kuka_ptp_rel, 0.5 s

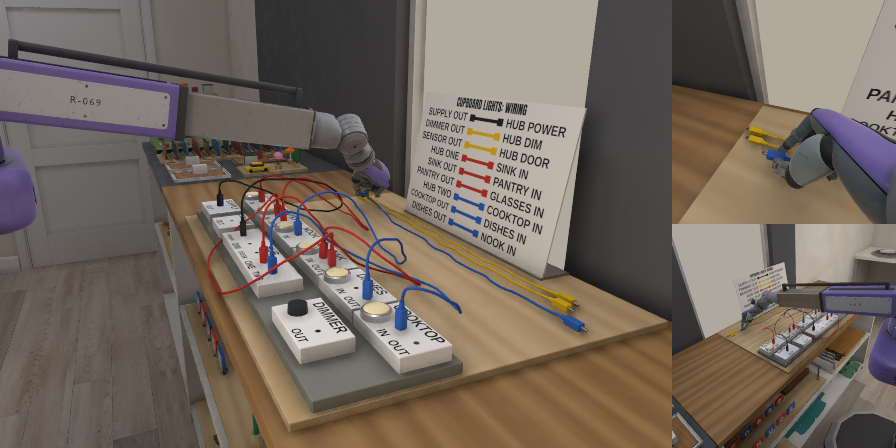R joints 6 79 227 36 -47 1, 857 44 892, 1 60 -80, 98 -17 -11, 0, tips 15 39 121, 16 61 122, 6 33 76, -8 28 67, -17 30 58. Torso joints 686. Base. Camera 118 -1005 1212, 51 81 -30, 84 -54 -1

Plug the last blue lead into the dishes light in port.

PTP_REL {A1 4.93, A2 7.45, A3 -47.5, A4 -10.73, A5 -10.66, A6 -11.40}
SET_thumb({thumb_x 0.4, thumb_y -0.1, thumb_z 0.8})
SET_index({index_x 0.0, index_y 0.4, index_z 0.5})
SET_middle({middle_x 0.9, middle_y 0.1, middle_z -3.6})
SET_ring({ring_x 0.1, ring_y 0.8, ring_z -1.0})
SET_little({little_x 0.5, little_y 0.9, little_z 0.0})
